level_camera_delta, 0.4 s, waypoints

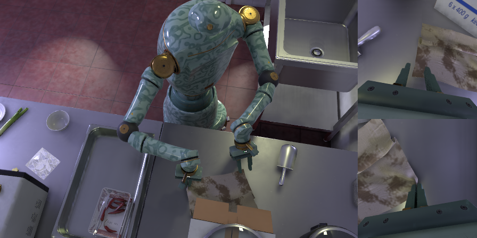R -3 1377 389, -4 98 -20, -99 -1 12, 2. L 251 1353 447, 14 81 -57, -97 -1 -25, 36. Camera 1409, -3 89 46, 100 3 0

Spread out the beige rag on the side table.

R501499500500501500501 L500507500500500500500
